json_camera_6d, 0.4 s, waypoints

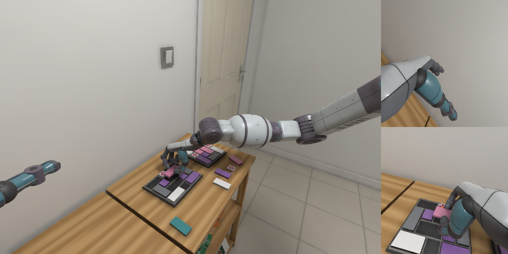R -83 191 830, -26 95 16, -78 -30 54, 14, tips 24 34 134, 26 80 136, 9 56 78. L -302 74 308, -5 -38 93, 100 -8 2, 119, tips 21 13 152, 30 -130 154, 6 -130 154. Camera 596, 2 -89 -46
{"right": {"position": [-0.083, 0.191, 0.830], "rotation": [-0.564, -0.017, -0.825, -0.785, -0.299, 0.543], "gripper": 0.014, "thumb": [0.024, 0.034, 0.134], "index": [0.026, 0.080, 0.136], "middle": [0.009, 0.056, 0.078]}, "left": {"position": [-0.302, 0.074, 0.308], "rotation": [-0.066, -0.923, -0.379, 0.996, -0.081, 0.024], "gripper": 0.119, "thumb": [0.021, 0.013, 0.152], "index": [0.030, -0.130, 0.154], "middle": [0.006, -0.130, 0.154]}}

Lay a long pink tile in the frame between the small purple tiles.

{"right": {"position": [-0.079, 0.197, 0.834], "rotation": [-0.510, -0.006, -0.860, -0.826, -0.276, 0.491], "gripper": 0.000, "thumb": [0.024, 0.039, 0.131], "index": [0.027, 0.073, 0.133], "middle": [0.009, 0.056, 0.078]}, "left": {"position": [-0.303, 0.074, 0.308], "rotation": [-0.066, -0.923, -0.379, 0.996, -0.081, 0.024], "gripper": 0.119, "thumb": [0.021, 0.013, 0.152], "index": [0.030, -0.130, 0.154], "middle": [0.006, -0.130, 0.154]}}
